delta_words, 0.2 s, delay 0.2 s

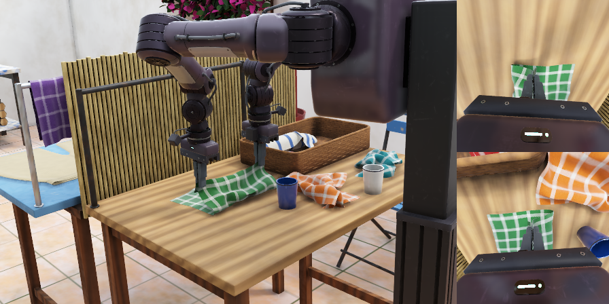R 70 499 1506, -3 100 2, 68 3 -73, 2. L -103 500 1349, -3 100 2, -68 -3 73, 2. Camera 583, -2 29 96, 100 5 0

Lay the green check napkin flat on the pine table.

R left 21 down 23 away 24 tipnear 1 close 2 L left 20 down 23 away 23 tipright 1 close 2
